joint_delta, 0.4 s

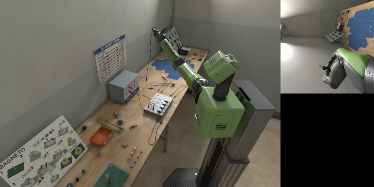R joints 60 79 36 -34 159, 307 -959 541, 61 -73 32, -51 -67 -54, 1, tips 19 35 106, 19 56 107, 6 45 62, -10 43 55. Torso joints 707. Base. Camera 444 680 1059, -1 -80 -61, -100 2 -1

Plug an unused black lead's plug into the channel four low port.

R501500500500499499t501507497i501492495m500500500r500500500
